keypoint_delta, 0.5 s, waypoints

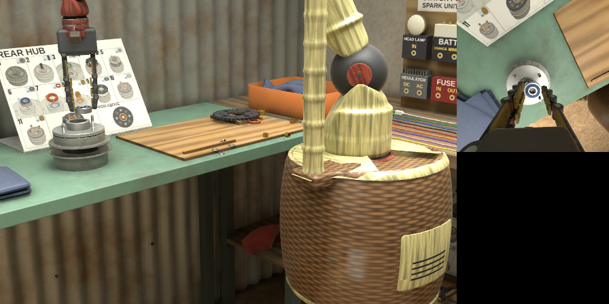R -367 307 1559, 1 100 1, 97 -2 22, 40. Base. Camera 1306, 0 27 96, 100 1 0

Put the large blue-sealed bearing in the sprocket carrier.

R488513491504500500489501497 B500500500
